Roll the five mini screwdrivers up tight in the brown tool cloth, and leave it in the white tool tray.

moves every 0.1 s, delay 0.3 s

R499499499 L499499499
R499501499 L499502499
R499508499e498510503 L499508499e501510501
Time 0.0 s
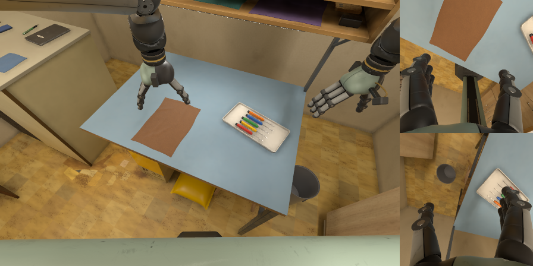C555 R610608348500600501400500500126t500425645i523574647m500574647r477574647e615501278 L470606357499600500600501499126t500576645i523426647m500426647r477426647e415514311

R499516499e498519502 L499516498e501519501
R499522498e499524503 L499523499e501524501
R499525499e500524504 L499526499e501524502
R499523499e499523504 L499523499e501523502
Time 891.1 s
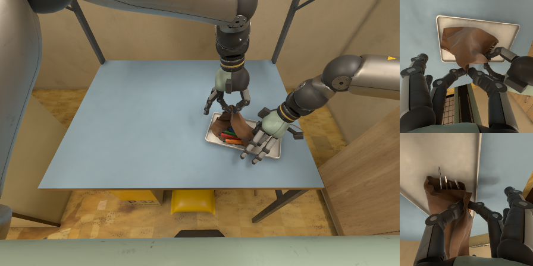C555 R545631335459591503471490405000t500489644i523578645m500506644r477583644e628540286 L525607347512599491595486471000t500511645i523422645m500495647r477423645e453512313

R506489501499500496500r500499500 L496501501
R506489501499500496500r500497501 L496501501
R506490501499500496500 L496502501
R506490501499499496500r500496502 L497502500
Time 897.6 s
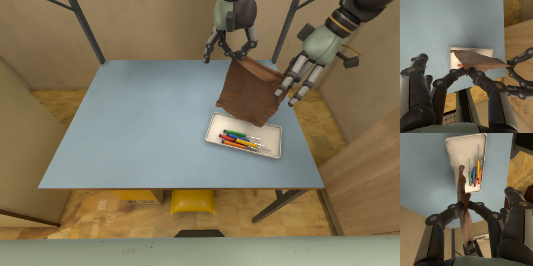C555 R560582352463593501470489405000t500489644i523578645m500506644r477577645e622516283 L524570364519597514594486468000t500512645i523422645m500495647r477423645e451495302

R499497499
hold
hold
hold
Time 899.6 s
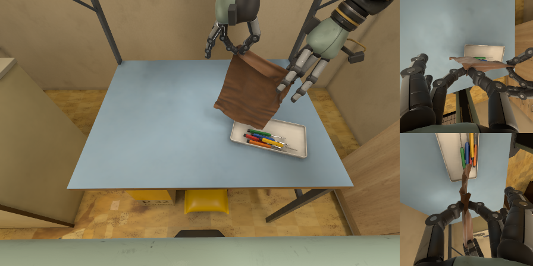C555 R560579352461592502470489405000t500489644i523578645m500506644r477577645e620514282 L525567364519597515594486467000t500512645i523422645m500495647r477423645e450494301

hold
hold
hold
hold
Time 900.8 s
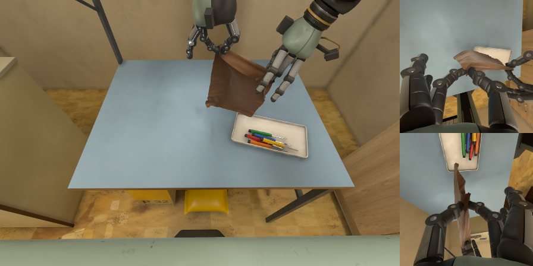C555 R545579354464593505476497403000t500489644i523578645m500506644r477577645e617513288 L511567364519596523596488473000t500511645i523422645m500495647r477423645e439491300

R466498502504496498500 L468499498504496500500
R466499502505496499500 L468499497504496500500
R467499502505496499500 L469500498504495501500
R468499502504496499500 L470500498504495501500
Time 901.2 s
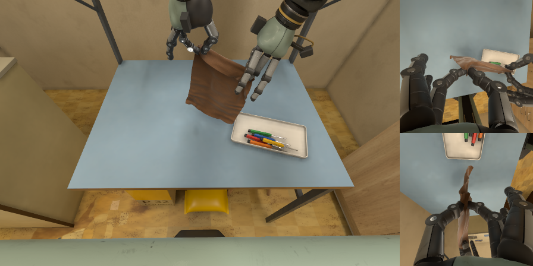C555 R531579355466594508483502401000t500489644i523578645m500506644r477577645e609510293 L498567364516594529597490479000t500511645i523422645m500495647r477423645e427490298

R468499502504495498500 L471499498504496501500
R468499502504495498500 L470499498504496500500
R467499502504496499500 L469500498504495500500
R468499502504496499500e474495509 L470500498504495501500e481501489
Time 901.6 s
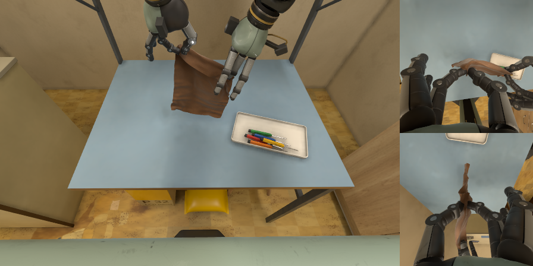C555 R517579357467594512489509401000t500489644i523578645m500506644r477577645e600508299 L485567364513592536599492485000t500511645i523422645m500494647r477423645e416490294

R470499503505496499500e473494508 L471499498504496501500e482500489
R474500505505496499500 L471499498504496501500e481503490
R484502508505498499500 L474500500504496500500e483504492
R494504512505500499500 L480502504504497500500
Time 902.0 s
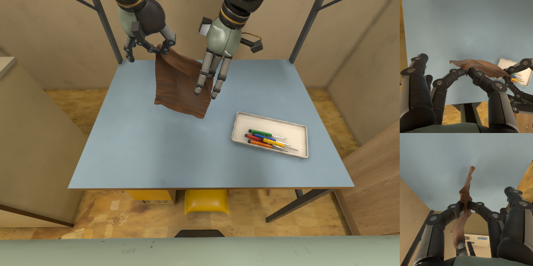C555 R503579359469594515496515401000t500489644i523578645m500506644r477577645e589505304 L472567364510590542599493491000t500511645i523422645m500494647r477423645e406490289

R499505514506500499500 L489504508505498501500
R502506514506500499500 L497506510505499501500
R502506514506500500500 L501506512505500500500
R501505514506501500500 L501506513506500500500
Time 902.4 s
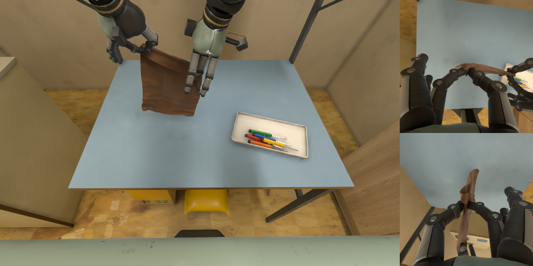C555 R497580364470593521499522402000t500489644i523578645m500506644r477577645e582505306 L462568366508587548600493495000t500511645i523422645m500494647r477423645e399492285

R501505514506501499500 L500506513506500500500
R501505514506500499500 L500506512506500500500
R501505514505500499500 L500506512505499500500
R501505514505500499500 L500506512505500500500
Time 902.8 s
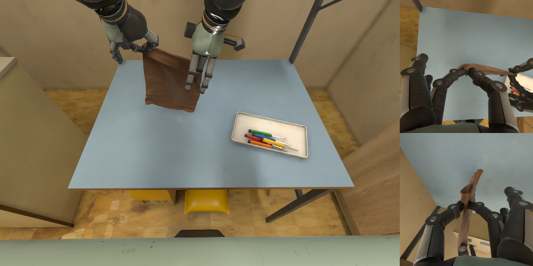C555 R497583371471591529499530405000t500489644i523578645m500506644r477577645e580506307 L461571372507583555600494495000t500511645i523422645m500494647r477423645e398494287

R501503508 L500503507504500500500
L500500501
R501499498501501500500
hold
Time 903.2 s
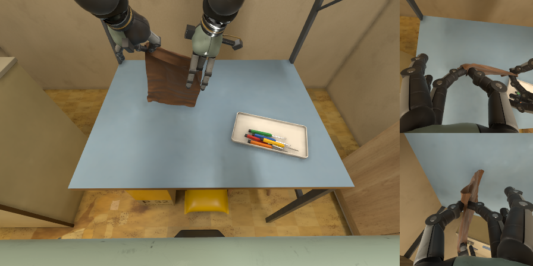C555 R497586377473589536500537407000t500489644i523578645m500505644r477577645e578508309 L461574377507579561600495495000t500511645i523422645m500494647r477423645e398497290

R501499499
hold
hold
hold
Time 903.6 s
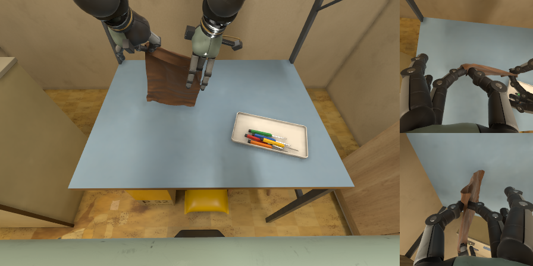C555 R497586377473589537499538407000t500489644i523578645m500505644r477577645e578508309 L461574377507578562600495495000t500511645i523422645m500494647r477423645e398497290

hold
hold
hold
hold
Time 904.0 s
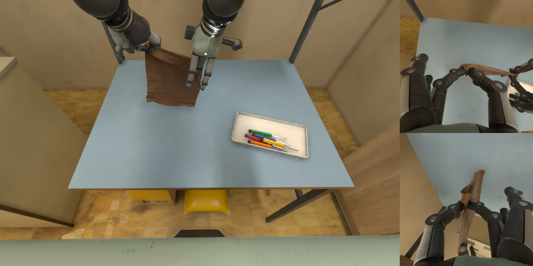C555 R497586377473589537499538407000t500489644i523578645m500505644r477577645e578508309 L461574377507578562600495495000t500511645i523422645m500494647r477423645e398497290

hold
hold
hold
hold
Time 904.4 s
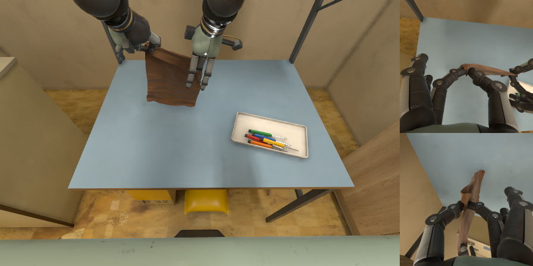C555 R497586377473589537499538407000t500489644i523578645m500505644r477577645e578508309 L461574377507578562600495495000t500511645i523422645m500494647r477423645e398497290

hold
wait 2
R501503498 L500503498499500500500
R501506497499499501500 L501507497
R501508496 L501508497499500500500
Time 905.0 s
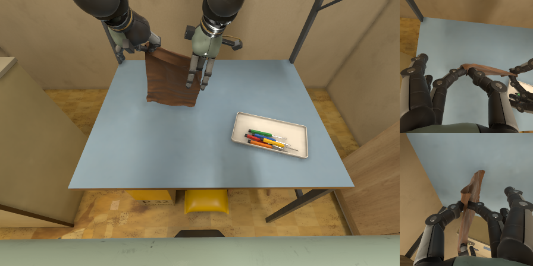C555 R497586377473589537499538407000t500489644i523578645m500505644r477577645e578508309 L461574377507578562600495495000t500511645i523422645m500494647r477423645e398497290

R502508496498500500500 L501508496498500500500
R501510492497500500500 L500510491496500500500
R500511489497500499500 L500511486495500500500
R501511487496500499500 L500511485495500500500
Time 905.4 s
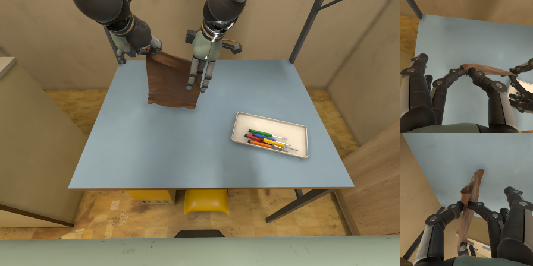C555 R497589376472589535499536407000t500489644i523578645m500506644r477577645e579509310 L461577377508579560600494495000t500511645i523422645m500494647r477423645e398498291

R501510487496501499500 L500510485494500500500
R501511487496501499500e497502502 L500511485494500500500e502500502
R500511487496500499500e497502502 L501511485494500500500
R500511487496500499500e498504502 L501512485494500500500
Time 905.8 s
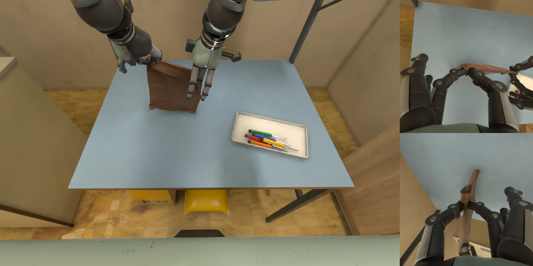C555 R498594372473592530500531405000t500489644i523578645m500506644r477577645e579511311 L461582371508584554600494495000t500511645i523422645m500494647r477423645e398499292

R501511487496500499500 L500511485494500500500
R501511487496500499500 L500511485494500501500
R500511487496500500500 L501511485494500501500
R500511487495500500500 L501512484494500500500
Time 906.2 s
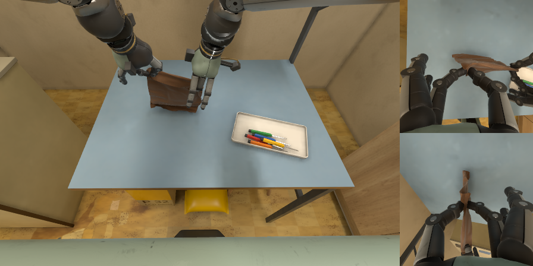C555 R497599367475594525499525403000t500489644i523578645m500506644r477577645e578512311 L461587365508588546600493496000t500511645i523422645m500494647r477423645e397499292

R501510487495500499500 L501512483494500500500
R500511486496500499500 L500513482493500500500
R500511485496500499500 L500513481493500500500
R501511486495500499500 L500513482494500500500
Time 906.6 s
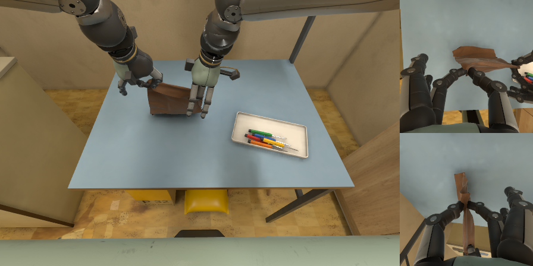C555 R497604362476595518499519402000t500489644i523578645m500506644r477577645e578514312 L461593359507592538600494496000t500511645i523422645m500494647r477423645e397500293

R501511486495500499500 L501513482494500500500
R500511486495500499500 L500513482493500500500
R500511486495500499500 L500513482493500500500e501503504
R501511486496500499500 L500513482493500500500
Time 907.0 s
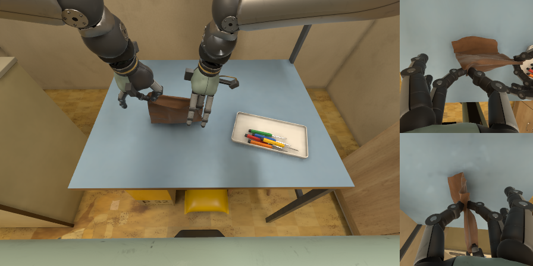C555 R497609356477597512499512401000t500489644i523578645m500506644r477577645e578517314 L461599351507595529600493497000t500511645i523422645m500494647r477423645e397502294

R501511486496500499500 L501513482494500500500
R501510486495500499500 L501513482494500500500
R500508486495500499500 L501512482495500500500
R500506486496500499500 L500513482495500500500
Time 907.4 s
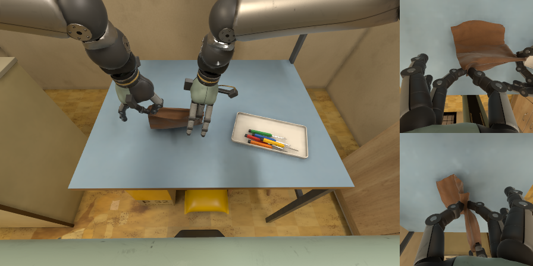C555 R497615350479598505500505400000t500489644i523578645m500506644r477577645e577519315 L461605343507598519600493498000t500511645i523422645m500495647r477423645e396504295

R500506486496500499500 L500513482495500500500
R501507486495500499500 L500512482496500500500
R501508486495500499500e496503502 L501512482496500500500
R501507486495500499500 L501513482495500500500
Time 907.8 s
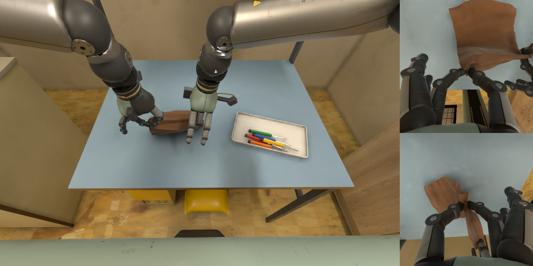C555 R497618344480598498500498400000t500489644i523578645m500506644r477577645e576522316 L461612336507599511600493498000t500511645i523422645m500495647r477423645e396507297

R500506487496500499500 L500512483495500500500
R500504491 L500507489
R501501496
hold
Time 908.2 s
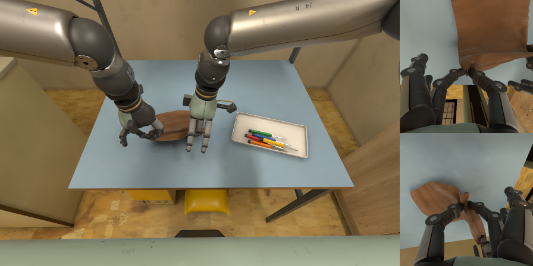C555 R497622338482598491499491400000t500489644i523578645m500506644r477577645e575523317 L461617328507600505600493499000t500511645i523422645m500495647r477423645e395510299

hold
hold
hold
hold
R502500499 L501499499
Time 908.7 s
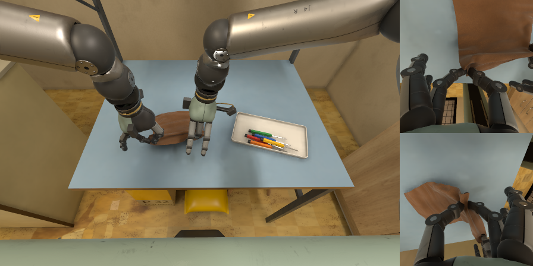C555 R497623337482598490499490401000t500489644i523578645m500506644r477577645e575524317 L461619326507600503600493499000t500511645i523422645m500495647r477423645e395511299

hold
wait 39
R501500494497500500500 L500502494499500500500
R501501490495500500500 L500506489497500500500e503501502
R501502488495500501500 L500507487497500501500e503502503
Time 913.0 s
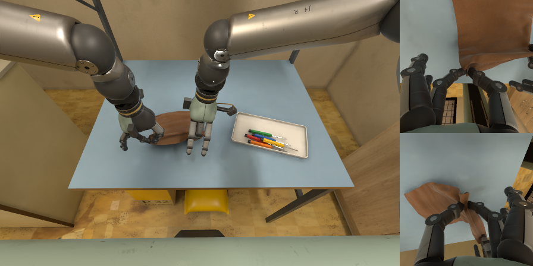C555 R497623337482598490499490401000t500489644i523578645m500506644r477577645e575524317 L461619326507600503600493499000t500511645i523422645m500495647r477423645e395511299

R501502488495500501500 L500506487497500501500
R501502488494500501500 L501507487497500500500e496510504
R500502489494501501500 L500507487497500500500e494516505
R500502489494501501500 L499507487497500500500
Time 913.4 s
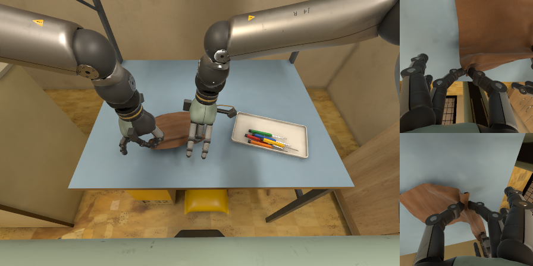C555 R497623333482597484499484401000t500489644i523578645m500506644r477577645e576525317 L461621323507600500600493499000t500511645i523422645m500495647r477423645e396511300

R501502488494500500500 L500507486497500500500
R501501488495500500500 L500507486497500500500
R501501489495500501500 L500506487497500501500
R501501493 L500503492498500501500
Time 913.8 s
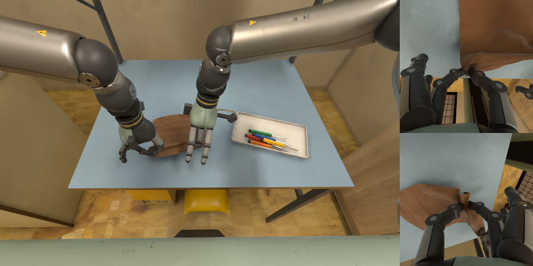C555 R497625329480595476499475403000t500489644i523578645m500506644r477577645e577528318 L461624318507600496600493500000t500511645i523422645m500495647r477423645e394516301

hold
hold
R501499499
hold
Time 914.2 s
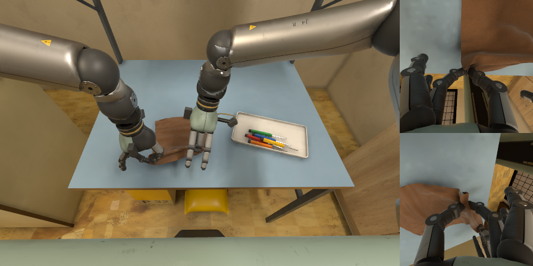C555 R497625325479593470499469405000t500489644i523578645m500506644r477577645e577530318 L461626313507599492600493500000t500511645i523422645m500495647r477423645e394518302

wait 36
R502503500499500500500 L500501500
R502507501498501500500 L500503500
R501509502498501500500 L500504501
R501508502498500500500 L500504501499501500500
R501505500
